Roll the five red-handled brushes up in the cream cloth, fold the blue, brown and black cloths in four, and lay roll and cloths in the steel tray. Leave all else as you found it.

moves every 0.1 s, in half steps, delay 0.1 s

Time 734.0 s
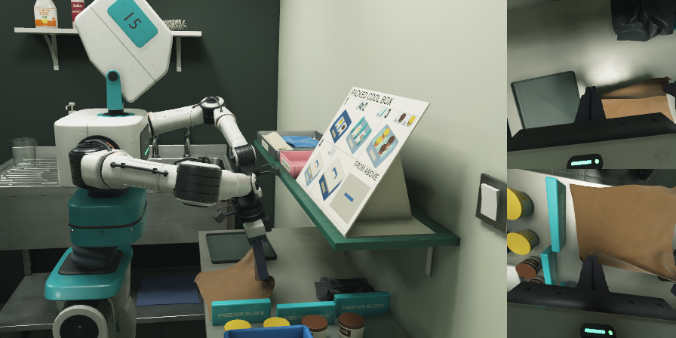C514 R510649550520598503487500599002e474563479 L509640602521598503513500401002e468549666

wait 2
R502500502500500498500 L504500501501500496500
R502502502499500496500 L511500502500500492500
R503502504499500496500 L517502503502502489500
R503502504501500496500 L519502504502500489500
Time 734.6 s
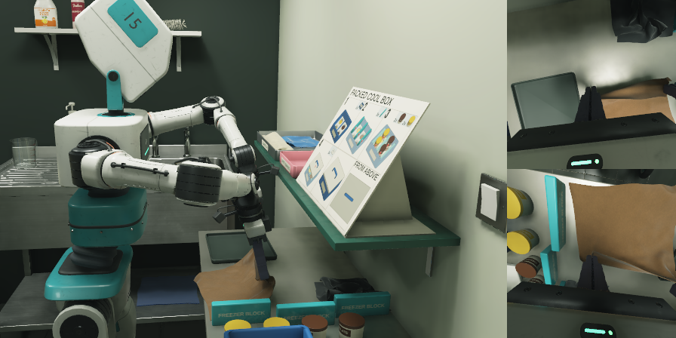C514 R510649550522598503487500599002e474563479 L510640602523597503513500401002e468549666

R503502504 L519502504502500489500
R503504504499500496500e503494504 L521502504501500487500
R505504505499500496500 L521502504501502487500
R505502505501500496500 L521502504502500489500
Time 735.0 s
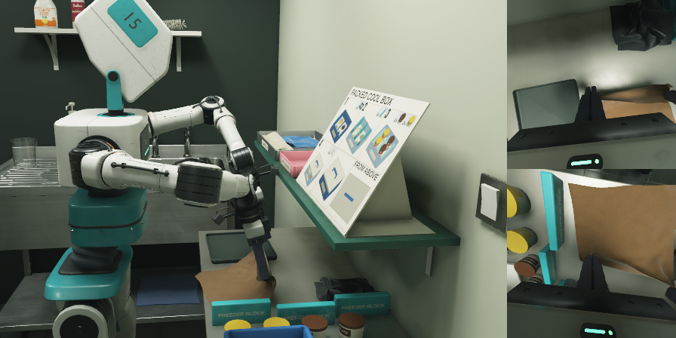C514 R511649551524597503487500599002e474562480 L515641603532595504513500401002e468549665

R505502505 L521502504502500489500
R503502504499500496500 L519504502502500489500
R503500504499500496500 L513502503500500490500
R502500502501500496500 L509502502500500490500
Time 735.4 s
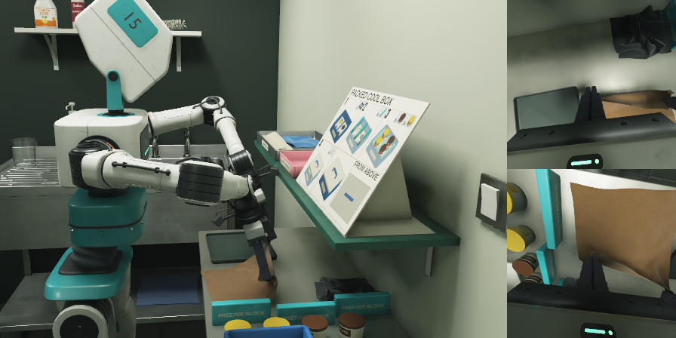C514 R512650552527596503487500599002e475563480 L519642604539592505513500401002e468549665

L506500501
R500502500
hold
R500500500
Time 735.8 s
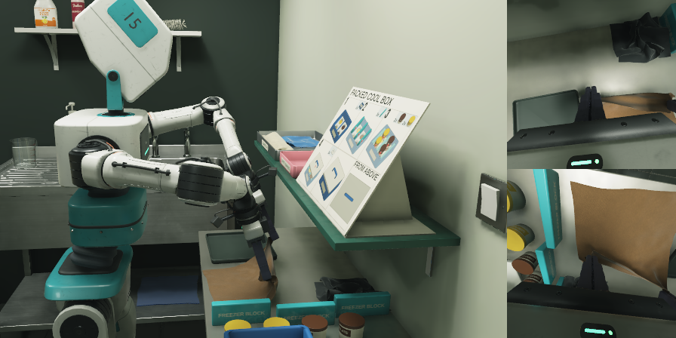C514 R512650552529596504487500599002e474563480 L521642604543590505513500401002e468550665

hold
R500500500 L504500501501502496500
R501500504 L511502502503502493500
R501500506 L513502503502500491500
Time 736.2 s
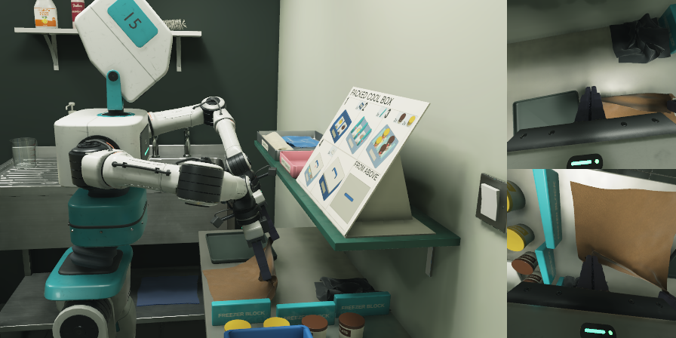C514 R512650553529596504487500599002e474563480 L521642604545589505512500401002e468550665

R501500504 L513500503500500492500
R501502504 L511500504500500492500
L509500502
L498498500500500502500
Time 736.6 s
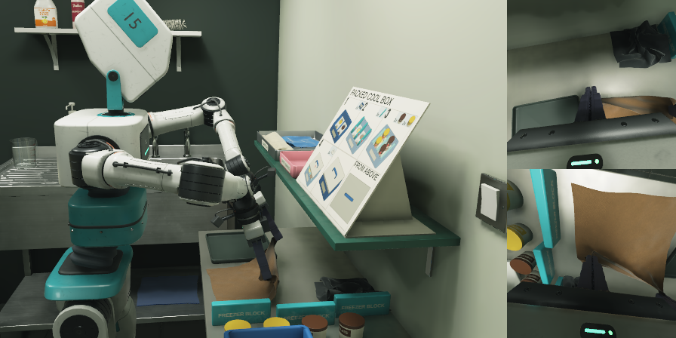C514 R512650554529596504487500599002e475563481 L524642605550586506512500401002e468550664

R501500496 L489494498500500508500
R501502494 L479488496499500513500
R500502492 L471486496499500515500
R498502492 L466486495499500515500
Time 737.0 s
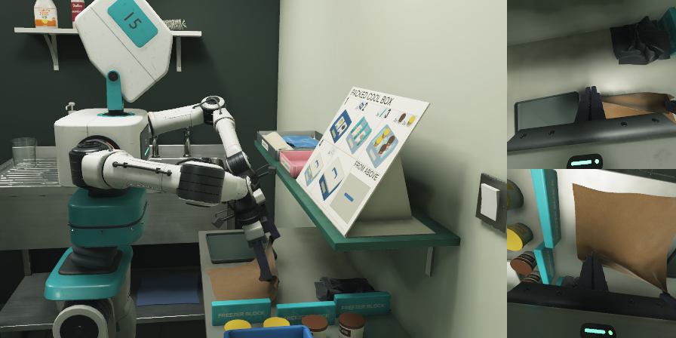C514 R513650553529596504487500599002e475563481 L521640604544590506513500401002e468549665

R498502492 L464488495499500515500
R499502494 L464488493499500513500
R499502494498500502500 L464490493499500513500
R497504496 L462490496499500513500e496488503
